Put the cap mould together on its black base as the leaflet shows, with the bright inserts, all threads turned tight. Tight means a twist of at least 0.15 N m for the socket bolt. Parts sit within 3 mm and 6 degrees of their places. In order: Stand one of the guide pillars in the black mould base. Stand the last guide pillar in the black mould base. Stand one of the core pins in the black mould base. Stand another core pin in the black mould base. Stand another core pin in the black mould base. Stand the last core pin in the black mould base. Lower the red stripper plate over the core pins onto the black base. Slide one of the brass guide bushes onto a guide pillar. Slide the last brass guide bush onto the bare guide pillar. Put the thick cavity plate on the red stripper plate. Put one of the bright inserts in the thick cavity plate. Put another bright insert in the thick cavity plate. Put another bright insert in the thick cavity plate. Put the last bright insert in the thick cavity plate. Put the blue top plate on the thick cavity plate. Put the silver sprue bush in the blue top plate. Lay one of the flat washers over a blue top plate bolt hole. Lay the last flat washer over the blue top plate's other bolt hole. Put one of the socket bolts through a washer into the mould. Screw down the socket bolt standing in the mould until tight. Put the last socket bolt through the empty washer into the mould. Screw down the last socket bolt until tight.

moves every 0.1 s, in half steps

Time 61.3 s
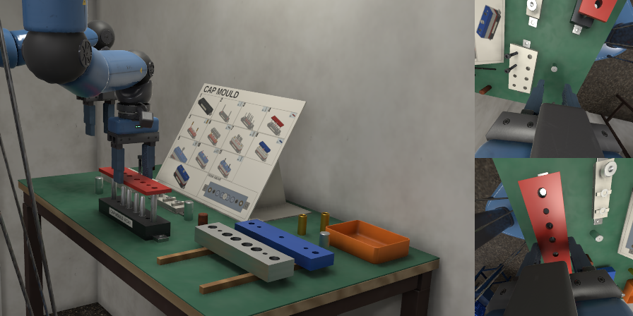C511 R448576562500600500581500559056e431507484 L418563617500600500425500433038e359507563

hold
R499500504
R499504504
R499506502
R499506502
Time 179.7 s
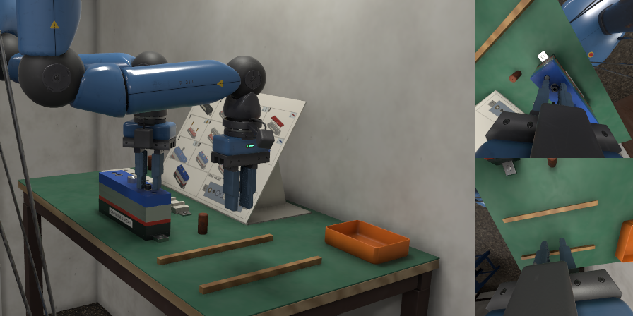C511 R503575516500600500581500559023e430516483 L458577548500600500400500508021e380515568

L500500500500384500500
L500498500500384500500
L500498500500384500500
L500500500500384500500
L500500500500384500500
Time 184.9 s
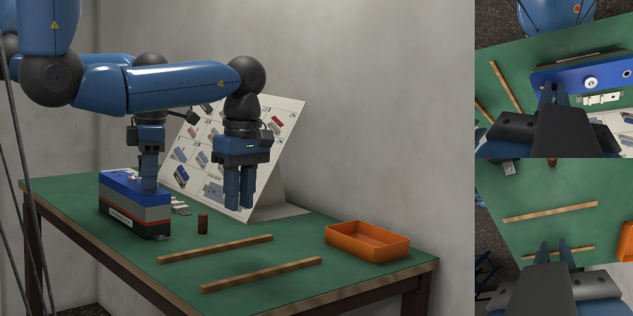C511 R503575516500600500581500559023e430516483 L458577548500600501486499599011e381515568

L501500496498524499500
hold
L500500500500492500500
L497500501500450500500
L498498499500408500500
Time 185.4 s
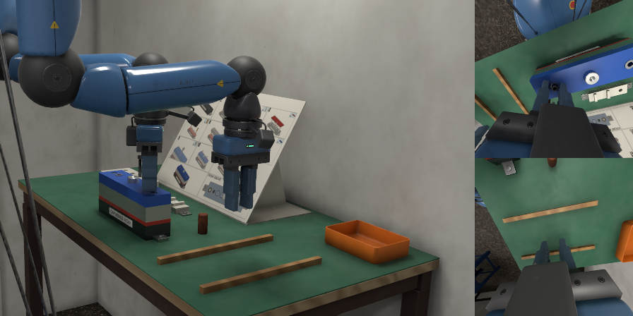C511 R503575516500600500581500559023e429516483 L458577548500600500482500598021e381515568

L500498500500388500500
L500498500500386500500
L500500500500386500500
L500500500500384500500
L500498500500384500500
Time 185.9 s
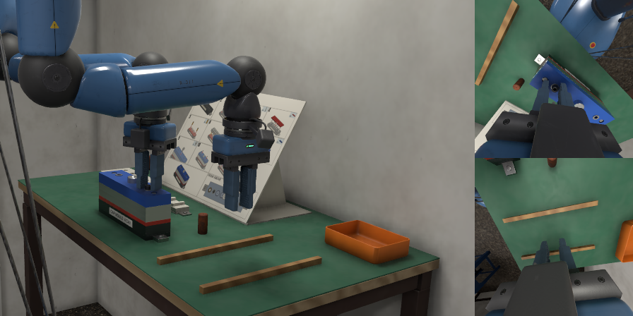C511 R503575516500600500581500559023e429516483 L458577548500600500405500531021e381515568

L500498500500384500500
L500500500500386500500
L500500500500386500500
L500498500500386500500
L500498500500384500500
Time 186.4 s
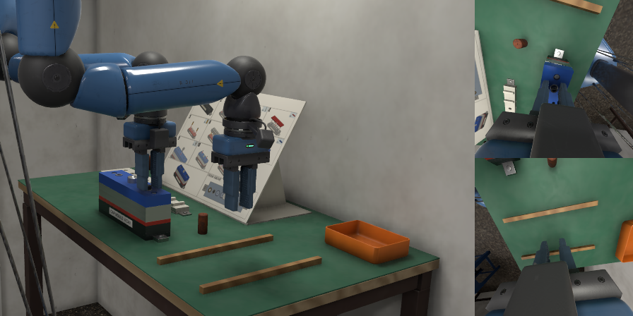C511 R503575516500600500581500559023e430516483 L458576548500600500428500430021e380515568

L498498499500384500500
L498498499500386500500
L500500500500386500500
L500500500500384500500
L500498500500384500500
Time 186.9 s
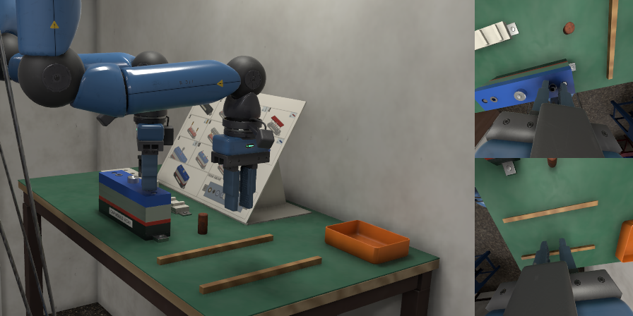C511 R503575516500600500581500559023e430516483 L458576548500600500529500404021e381515568

L500498500500386500500
L500500500501386498500
L500500500501384498500
L500498500500384500500
L500498500498386499500
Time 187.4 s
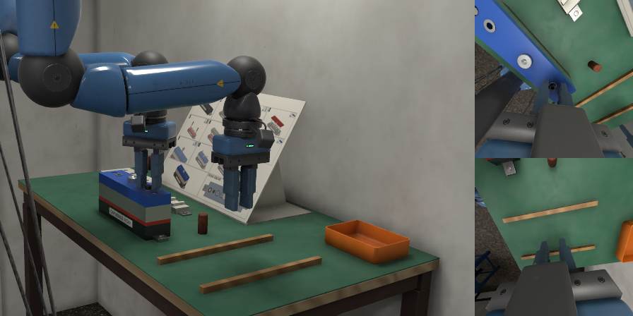C511 R503575516500600500581500559023e430516483 L458576548500600501598500481021e381515568

L500498500500386500500
L500500500500384500500
L500500500500384500500
L500498500500394500478
L500498500500434500500
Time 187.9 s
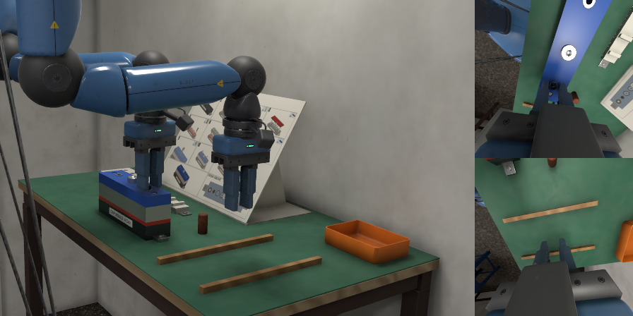C511 R503575516500600500581500559023e430516483 L458576548499600500564500577021e381515568

L500500500500476500500
hold
hold
hold
hold
hold
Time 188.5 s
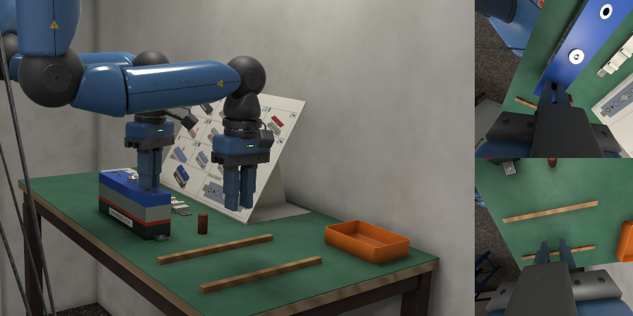C511 R503575516500600500581500559023e430516483 L458576548499600500556500583012e381515568

L500498500501548498500
L500498500501596498500
L502498501500614500500
L502498501500614500500
L502500501500614500500
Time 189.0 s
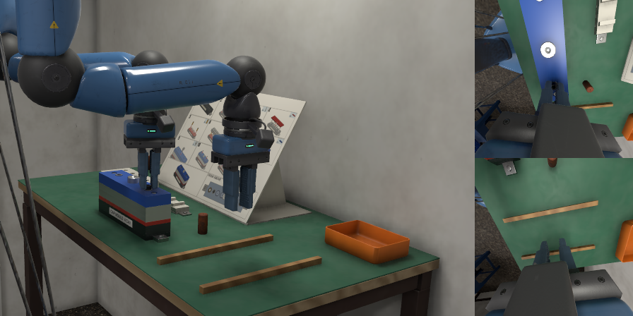C511 R503575515500600500581500559023e429516483 L458576548500600500598500519011e381515568

L504500501500616500500
L506500502501616498500
L506502502501616498500
L508504503501614498500
L508506501501614498500
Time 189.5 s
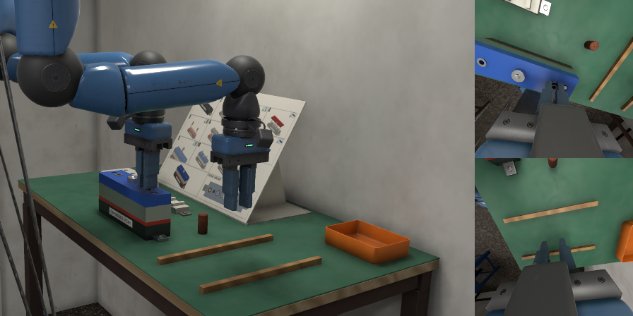C511 R502575516500600500581500559023e429516483 L457576548500600500562500422010e380515568

L508508501501616498500
L509510499498616499500
L509512499498614499500
L510514497499616497500
L508514496499618497500
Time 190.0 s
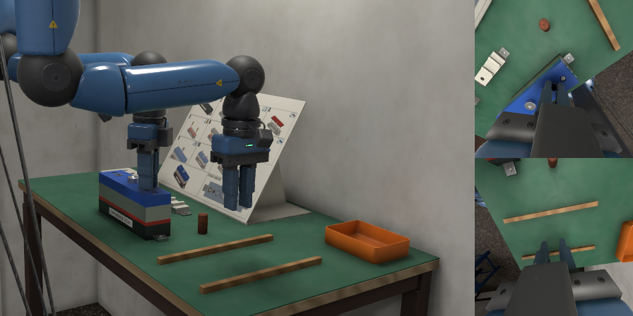C511 R502575516500600500581500559023e430516483 L457576548500600500460500408012e380515568

L505514498500616500500
L503514499500616500500
L502514501500616500500
L501516503501616498500
L503516503500616500500
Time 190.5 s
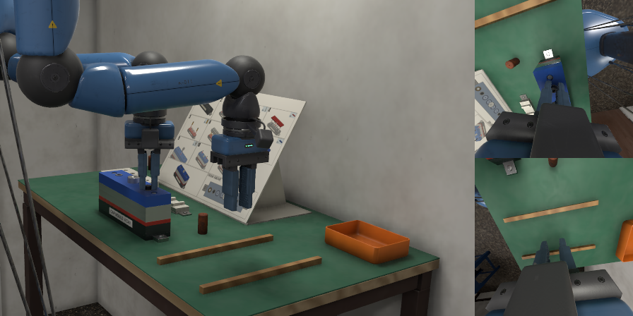C511 R502575515501600500581499559023e430516483 L458576547500600500400500493012e381515568

L505516504500616500500
L505514504498616499500
L506512502498616499500
L506510500501616498500
L507506498501616498500
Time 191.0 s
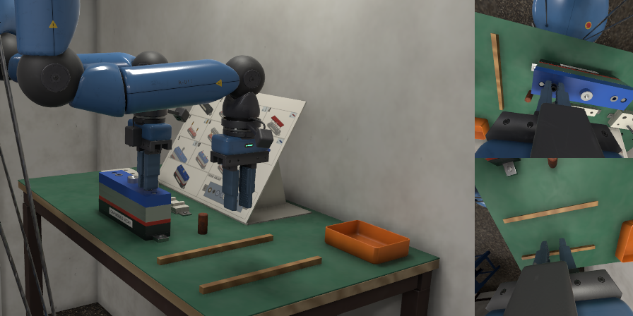C511 R502575516500600500581500559023e429516483 L457576548499600500448499585012e381515568

L505502498498608499500
L503502497498568499500
hold
L499502496500504500500
hold
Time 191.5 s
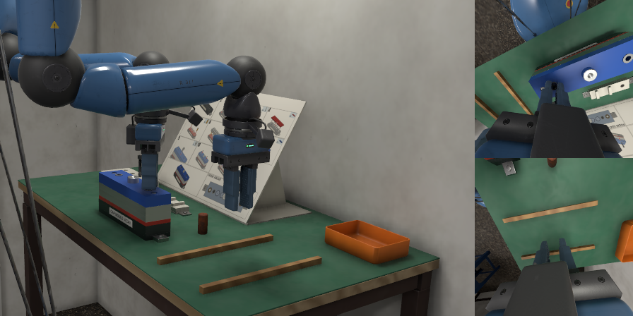C511 R503575516500600500581500559023e430516483 L458576548500600500497499600011e381515568

L499502497498498499510
hold
L499502497500498500500
hold
hold
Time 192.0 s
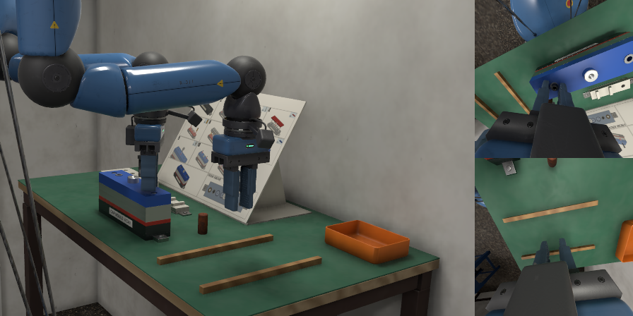C511 R503575515500600500581500559023e429516483 L458577548500600500497500600021e381515568

L500496500
L500492500
L500486500
L499482502500496500500
L497480514500472500500
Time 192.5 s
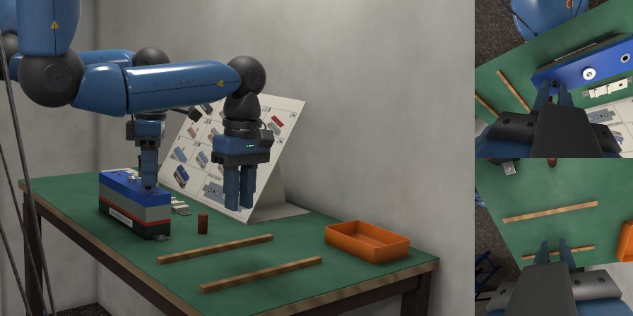C511 R503575516500600500581500559023e430516483 L458574548500600500496500600021e381515568

L495480528500446500505
L489484543500434500500
L487486555500432500500
L489490562500434500500
L487492567500434500500
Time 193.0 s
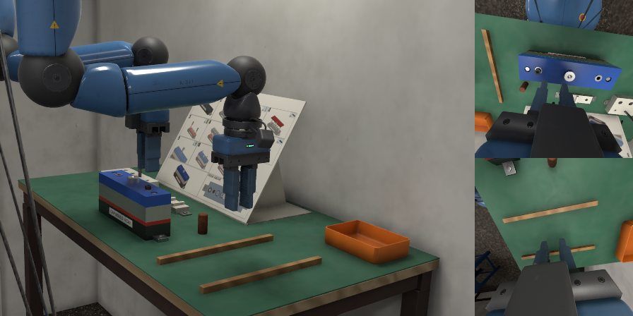C511 R503575516500600500581500559023e430516483 L456569560500600500441500581026e376516570

L486494571500434500500
L486494571502434501500
L485496573501434503500
L486496578502434501500
L485496579502434501500
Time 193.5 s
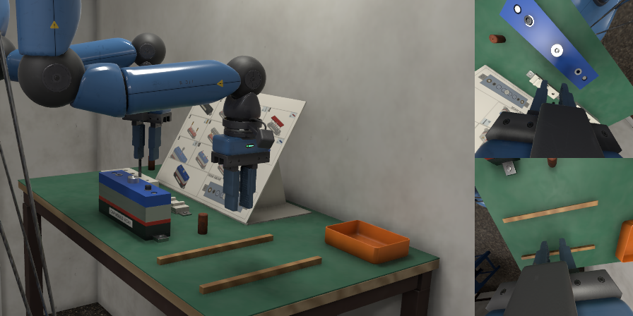C511 R503575516500600500581500559023e430516483 L452568581500600500405500530026e373516572

L484498577500434500500
L484498577500434500500
L485500579502434501500
L485500579502434501500
L486500578502434501500
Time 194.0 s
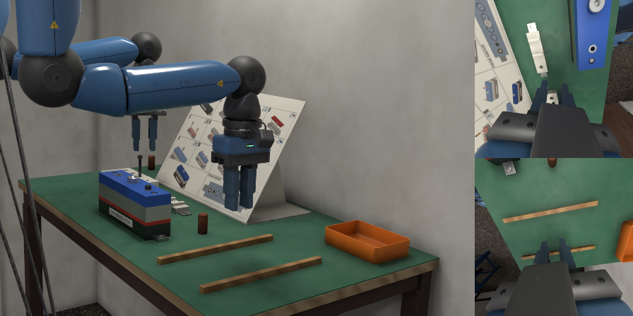C511 R503575516500600500581500559023e430516483 L447568602500600499405500467026e373516573

L486502578502434501500
L484504577502434501500
L484504575502434501500
L487504574502434501500
L488506572500434500500
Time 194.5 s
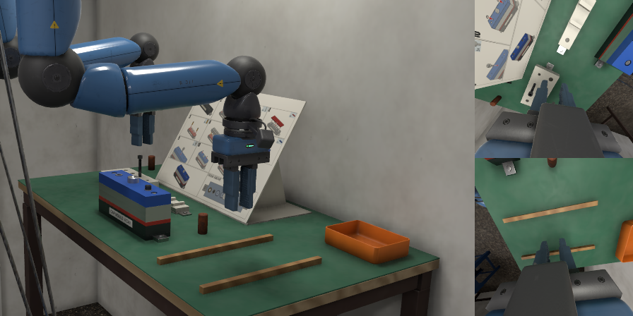C511 R503575516500600500581500559023e430516483 L443569623500600500443500418026e378515578

L486506569500434500500
L486508563502434501500
L488510557502434501500
L492514548502434501500
L493518533500438500500
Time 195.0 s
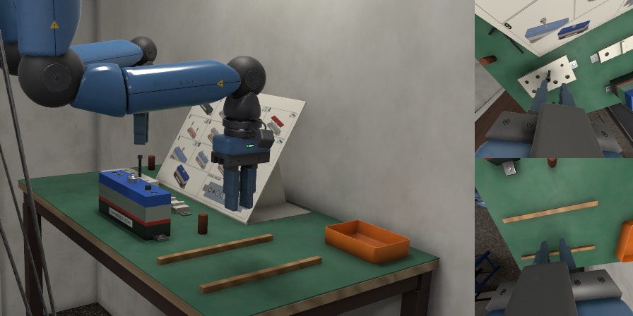C511 R503575516500600500581500559023e429516483 L440572640500600500503500400026e382514585

L496520518500462500500
L498520506502486501500
L500512500
hold
hold
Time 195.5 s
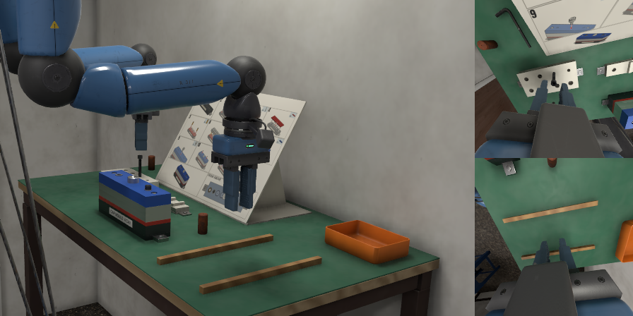C511 R503575516500600500581500559023e429516483 L440576642500600500521500402026e383514586

hold
L500512500
L498526499498500499500
L498528499
L498522499
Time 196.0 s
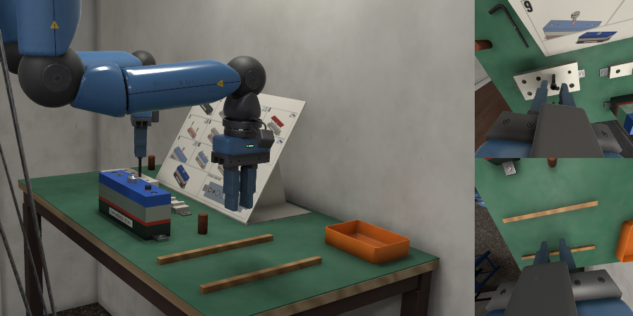C511 R503575516500600500581500559023e430516483 L439581642500600499521500402026e383514586

L500514500
L500510500500500500474
L500504500
hold
hold
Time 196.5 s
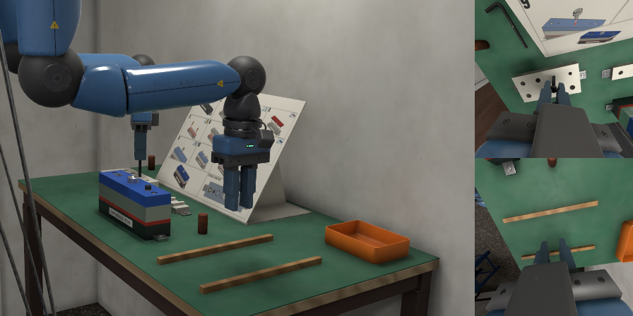C511 R503575516500600500581500559023e430516483 L439582642500600500521500402012e383514586

hold
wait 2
L500494500
L500488500
L500478500
L498470499
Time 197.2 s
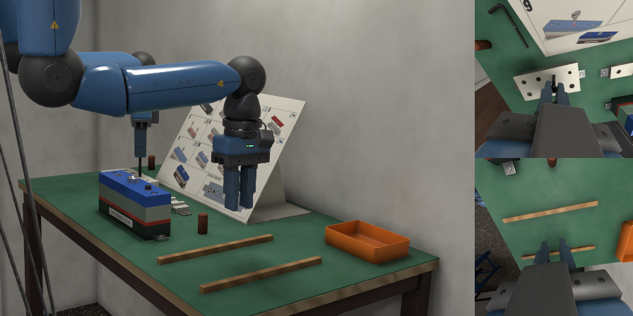C511 R503575516500600500581500559023e430516483 L439580642500600500521500402012e383514586

L498458499
L499448497500496500500
L500446487500474500500
L500452475500448500500
L500460464500436500500
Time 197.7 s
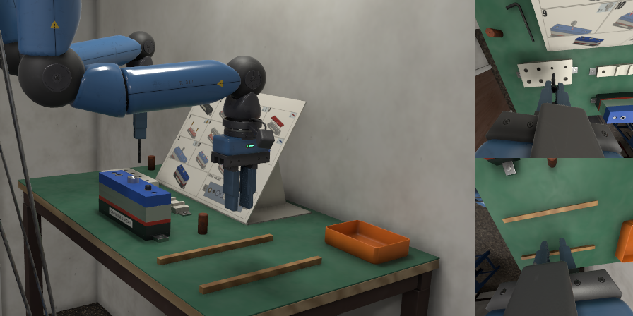C511 R503575516500600500581500559023e430516483 L439567640500600500540500408012e381514584

L499468455500434500500
L499474447498436499500
L500476445498436499500
L499480442498434499500
L500484441500434500500
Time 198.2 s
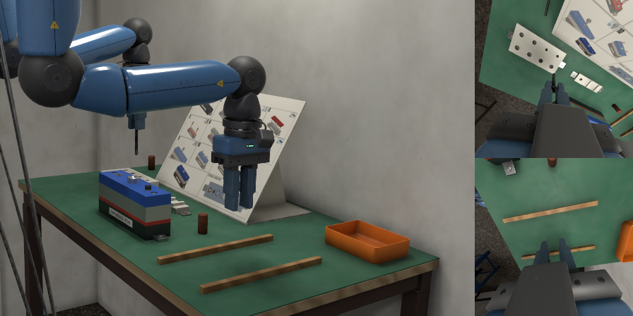C511 R503575516500600500581500559023e430516483 L439560625501600500586500449012e376516577

L500486439500434500500
L498486438498434499500
L498488438498434499500
L498490438497434501500
L498492438498436499500
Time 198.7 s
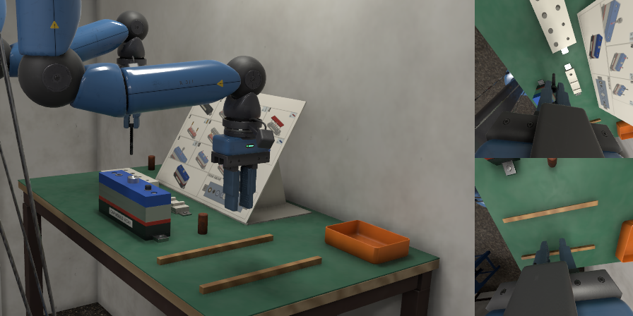C511 R503575516500600500581500559023e430516483 L439556608500600500600500508012e370516572

L500492441500436500500
L500494441500434500500
L500496441498434499500
L500498441498434499500
L499500442498434499500
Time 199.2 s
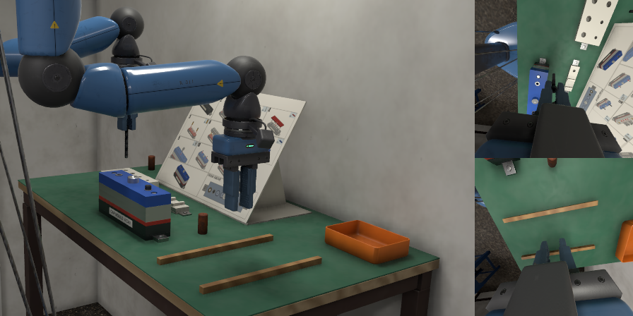C511 R503575516500600500581500559023e430516483 L439555592500600501577500564012e364516570

L499502447500434500500
L499506453500434500500
L499512461498434499500
L500518470498438499500
L500520483500462500500
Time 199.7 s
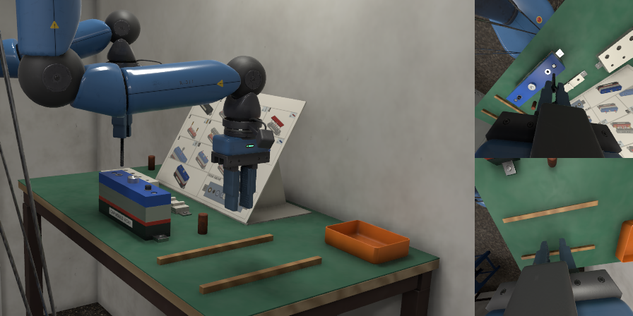C511 R503575516500600500581500559023e430516483 L439558580500600500526500597012e361516570

L499516496500486500500
L500510500
hold
hold
hold
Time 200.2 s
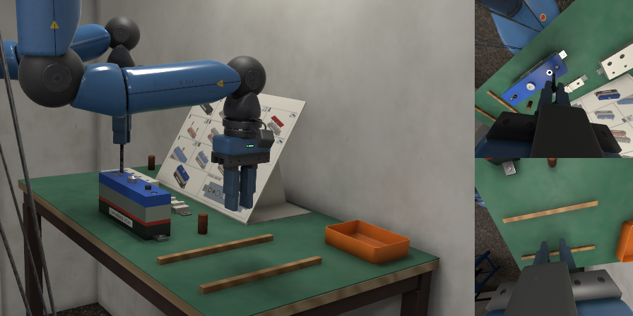C511 R503575516500600500581500559023e429516483 L439560579500600500520500598012e360516570

L496498492
L495498485
L495498485
L497500490
L499504496
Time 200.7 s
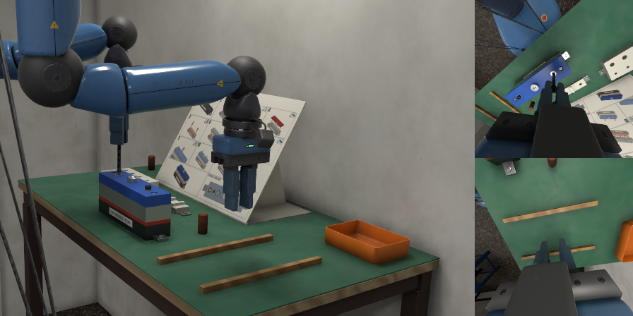C511 R503575516500600500581500559023e430516483 L438560576500600500520500598012e359516570

L500510500
L500508500
L500504500
hold
hold
hold
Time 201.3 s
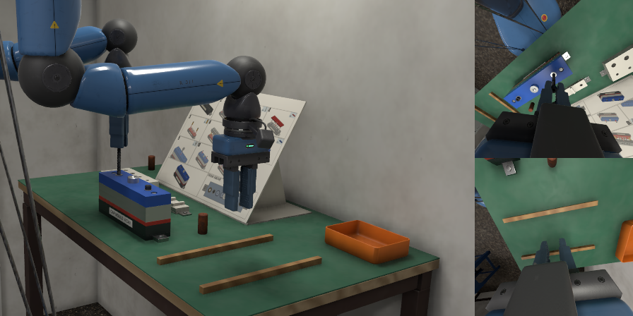C511 R503575516500600500581500559023e430516483 L437562576500600500520500598012e359516570

L500516500
L500534500
L498548499
L498556499
L500546500
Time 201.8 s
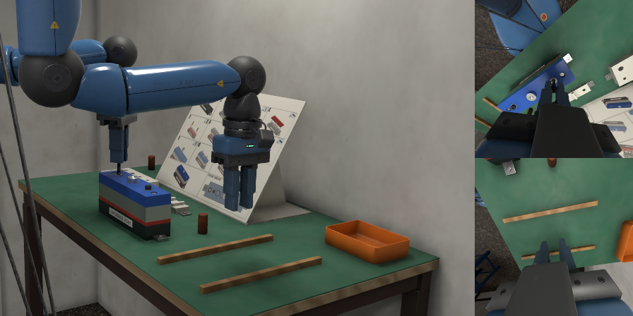C511 R503575516500600500581500559023e430516483 L437572576500600500520500598012e358516570

L500530500
L500516500
L498508499498508499500
L499504502500550500500
L499502502500592500500
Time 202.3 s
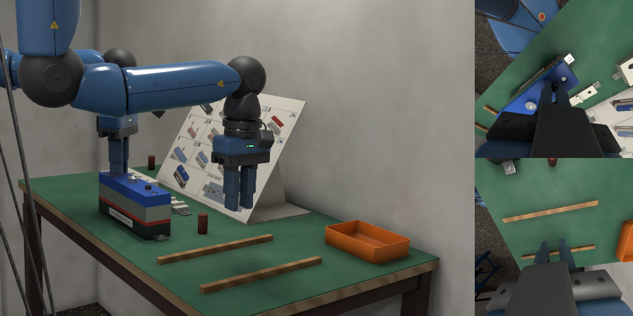C511 R503575515500600500581500559023e429516483 L437576576500600500535500594012e358516570

L499500502500612500500
L499500502500618500500
L499500502502618501500
L499500502502618501500
L499500504500618500500
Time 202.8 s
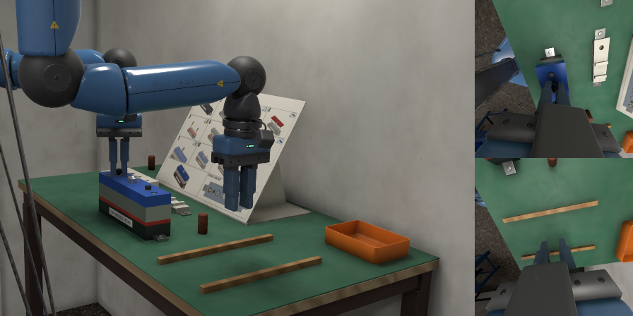C511 R503575516500600500581500559023e430516483 L437576576500600500599500513012e358516570

L499500504500616500500
L499500504502616501500
L499500504502616501500
L499500504502616501500
L499500504502616501500
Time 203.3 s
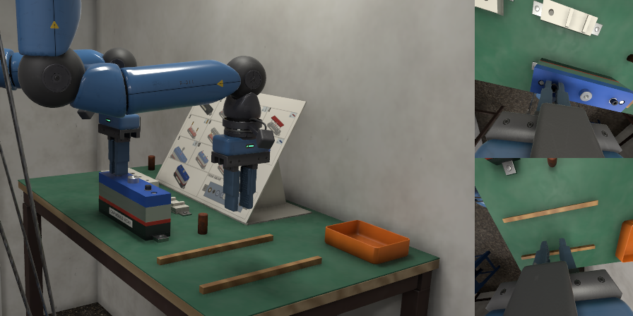C511 R503575515500600500581500559023e430516483 L437576576500600500557500418012e358516570

L499500504502616501500
L499500504502618501500
L499500504502618501500
L499500504502616501500
L499500504502616501500
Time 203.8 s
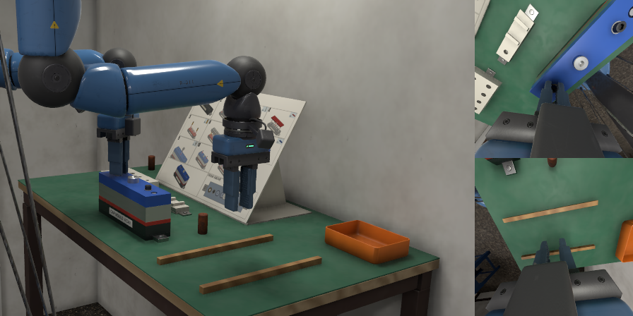C511 R503575515500600500581500559023e430516483 L437576576500600500452500412012e358516570

L499500504500616500500
L499500502500616500500
L501500503503618499500
L499500504503618499500
L499500504500616500500
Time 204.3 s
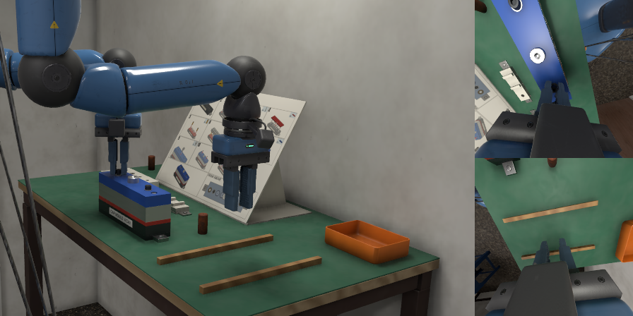C511 R503575516500600500581500559023e429516483 L437577576501600500400501504012e358516570

L499500502500616500500
L499500502502616501500
L499500502503616499500
L499500502500608500500
L499500502500568500500
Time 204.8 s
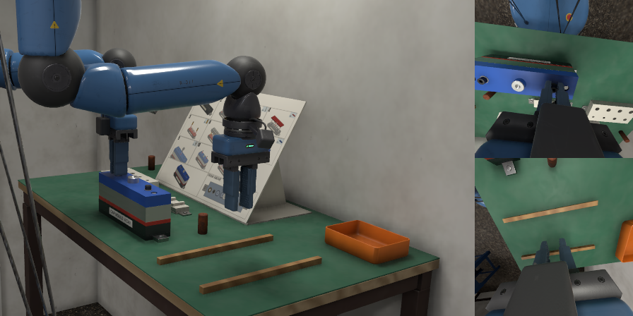C511 R503575516500600500581500559023e430516483 L437577576500600500455500590012e358516570

L499500502500524500500
hold
hold
L499500502500500500510
L499500502500500500509
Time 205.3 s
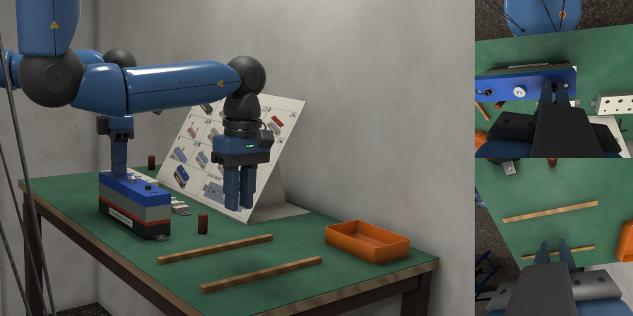C511 R503575516500600500581500559023e430516483 L437577576500600500466500594012e358516570

hold
hold
hold
L499500502
L500500500500490500500
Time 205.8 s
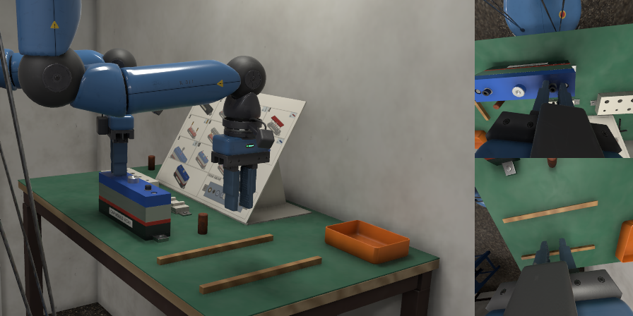C511 R503575516500600500581500559023e430516483 L437577576500600500465500594021e358516570

L500500500500450500500
L500498500500408500500
L500498500500388500500
L500500500500384500500
L500500500500384500500
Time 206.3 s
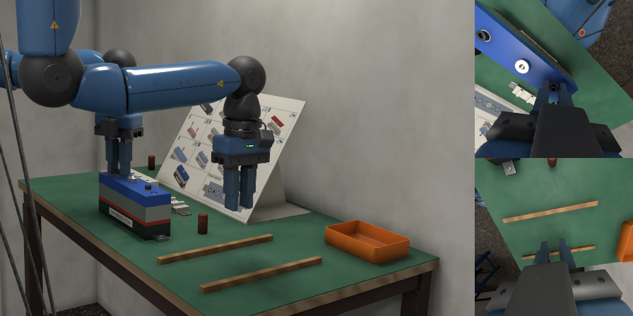C511 R503575516500600500581500559023e430516483 L438577576501600500405501531021e358516570

L500498500500382500500
L500498500500382500500
L500498500500384500500
L500500500500384500500
L500500500500384500500
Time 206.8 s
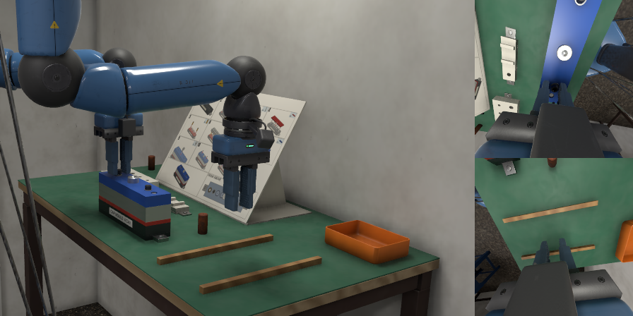C511 R503575516500600500581500559023e430516483 L438576576500600501430501429021e358516570

L500498500500384500500
L500498500500384500500
L500498500500382500500
L498500499500382500500
L500500500500384500500
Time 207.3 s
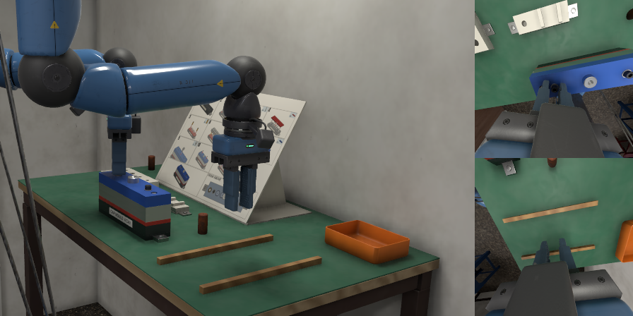C511 R503575516500600500581500559023e430516483 L437576576500600501532501405021e358516570

L500500500500384500500
L500498500501384498500
L500498500501384498500
L500498500498384499500
L500498500498384499500
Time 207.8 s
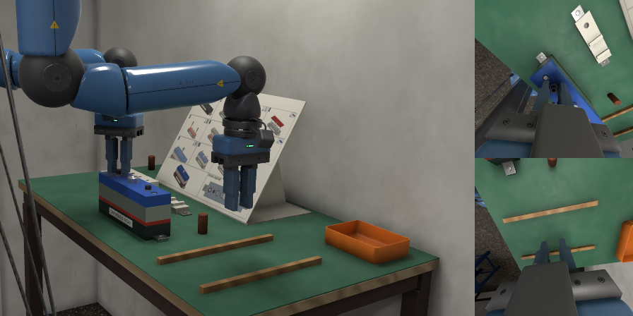C511 R503575516500600500581500559023e430516483 L437576576500600500599500485021e358516570

L500500500500384500500
L499500497500384500500
L501498498500384500500
L500498500500384500500
L500498500500382500500
